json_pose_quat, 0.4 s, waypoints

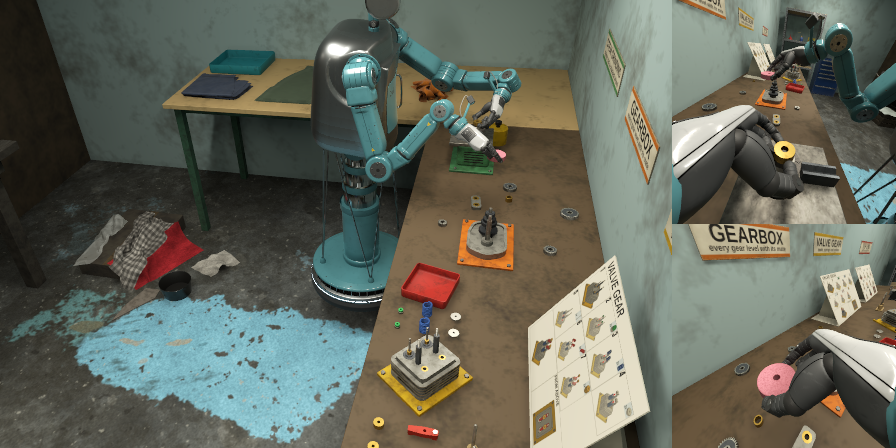R 518 -302 195, 63 31 -71, 43 -90 -1, 34, tips 15 13 124, 14 79 125, 6 45 62. L 445 -8 153, -71 -28 -65, -37 93 0, 17, tips 17 -23 107, 17 -67 108, 6 -44 73. Base. Camera 458 -1972 1086, -23 78 -58, 97 24 -5
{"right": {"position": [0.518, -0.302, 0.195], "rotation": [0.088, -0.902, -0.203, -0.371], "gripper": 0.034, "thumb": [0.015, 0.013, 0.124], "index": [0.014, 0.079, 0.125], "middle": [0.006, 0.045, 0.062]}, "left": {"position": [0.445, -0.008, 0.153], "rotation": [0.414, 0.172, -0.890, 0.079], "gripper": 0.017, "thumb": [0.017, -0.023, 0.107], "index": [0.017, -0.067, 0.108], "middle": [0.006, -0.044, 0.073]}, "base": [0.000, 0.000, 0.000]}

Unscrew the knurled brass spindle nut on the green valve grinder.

{"right": {"position": [0.517, -0.302, 0.195], "gripper": 0.019, "thumb": [0.017, 0.032, 0.121], "index": [0.017, 0.059, 0.121], "middle": [0.006, 0.045, 0.063]}, "left": {"position": [0.443, -0.008, 0.152], "rotation": [0.414, 0.174, -0.890, 0.078], "gripper": 0.000, "thumb": [0.019, -0.049, 0.095], "index": [0.022, -0.043, 0.094], "middle": [0.006, -0.044, 0.070]}}
